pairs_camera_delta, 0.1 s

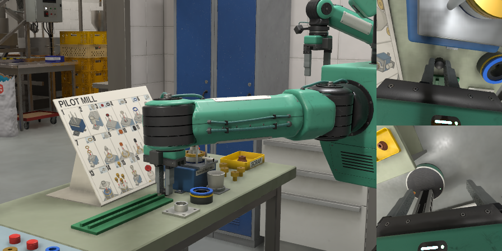R 440 -184 1856, 0 99 17, 69 -12 71, 110. L -64 173 1476, 1 99 17, 81 10 -58, 19. Camera 440, 0 -99 -17

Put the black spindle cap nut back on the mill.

R: position x=+0 y=+0 z=+0 rotation rx=+0.0 ry=+0.0 rz=+0.1 | L: position x=-1 y=-8 z=-2 grip=-19
